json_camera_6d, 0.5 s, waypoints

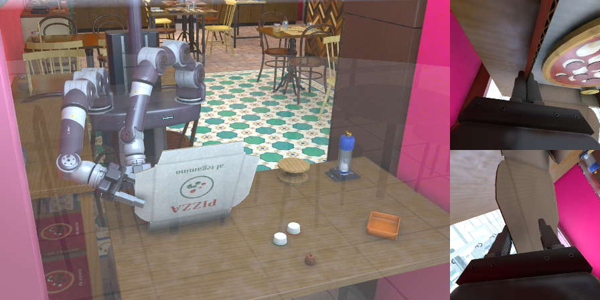R -228 124 1300, 93 35 5, 25 -74 62, 55. L -276 170 1515, 17 97 -16, 95 -12 29, 6. Base. Camera 1610, 1 -92 -40
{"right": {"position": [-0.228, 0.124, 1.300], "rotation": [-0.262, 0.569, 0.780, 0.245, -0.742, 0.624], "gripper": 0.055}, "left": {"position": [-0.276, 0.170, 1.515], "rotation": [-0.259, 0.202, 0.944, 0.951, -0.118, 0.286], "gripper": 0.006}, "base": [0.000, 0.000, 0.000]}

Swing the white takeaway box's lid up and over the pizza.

{"right": {"position": [-0.258, 0.042, 1.353], "rotation": [-0.554, 0.751, 0.359, 0.007, -0.427, 0.904], "gripper": 0.055}, "left": {"position": [-0.277, 0.170, 1.515], "rotation": [-0.258, 0.205, 0.944, 0.952, -0.115, 0.285], "gripper": 0.004}, "base": [0.000, 0.000, 0.000]}
